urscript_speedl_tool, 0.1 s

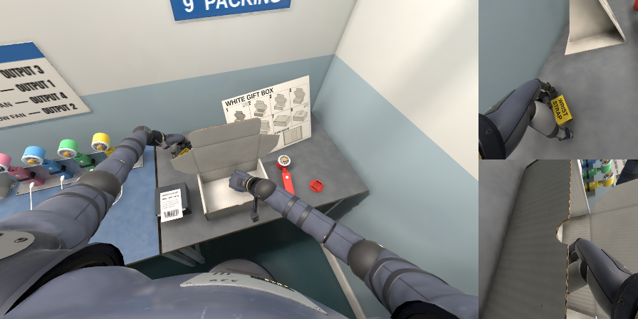R 7 730 369, 12 85 52, -97 0 24, 21, tips 15 22 124, 15 70 125, 6 45 63, -10 43 56, -22 42 51. L -267 733 532, 17 98 -12, -57 0 -82, 57, tips 15 2 124, 15 -96 125, 6 -44 75, -10 -40 66, -21 -39 60. Base. Head 9 56. Camera 1550, 0 83 56, 100 0 0

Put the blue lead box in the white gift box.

speedl(in_tool([0.003, -0.005, 0.005, 0.00, 0.00, 0.00]), a=5) # right
rq_move(240) # right
set_thumb([-0.012, -0.140, 0.048]) # right
set_index([-0.021, 0.129, 0.058]) # right
set_middle([0.000, 0.000, 0.000]) # right
set_ring([0.000, 0.000, 0.000]) # right
set_little([0.000, 0.000, 0.000]) # right
speedl(in_tool([0.000, 0.000, 0.000, 0.00, 0.00, 0.00]), a=5) # left
rq_move(118) # left
set_thumb([-0.001, -0.047, 0.005]) # left
set_index([-0.001, 0.061, 0.000]) # left
set_middle([0.000, 0.000, 0.000]) # left
set_ring([0.000, 0.000, 0.000]) # left
set_little([0.000, 0.000, 0.000]) # left
set_base([0.000, 0.000, 0.00])
set_head([0.00, 0.00])
